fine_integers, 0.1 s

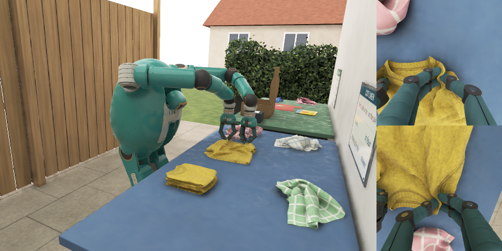R 379 190 848, 0 0 -100, -99 -14 0, 0, tips 0 -10 145, 12 5 146, -12 6 146. L 499 191 848, 1 2 -100, 99 -15 1, 0, tips 0 10 146, 12 -3 148, -12 -4 146. Base. Camera 794 -1176 1290, -42 87 -26, 89 45 4
37916,19005,84848,-23643,20629,19,0,0,-985,14503,1152,509,14617,-1151,594,14642,49929,19109,84762,-23817,-20379,-338,0,0,953,14601,1152,-333,14758,-1152,-353,14647,0,0,0

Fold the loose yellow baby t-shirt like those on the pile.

37914,19010,84861,-23643,20626,22,2828,0,-2540,14540,1152,2426,14655,-1152,2406,14681,49938,19097,84779,-23820,-20378,-340,0,0,-1606,13160,1151,1821,13592,-1151,1516,13644,4,-10,-3
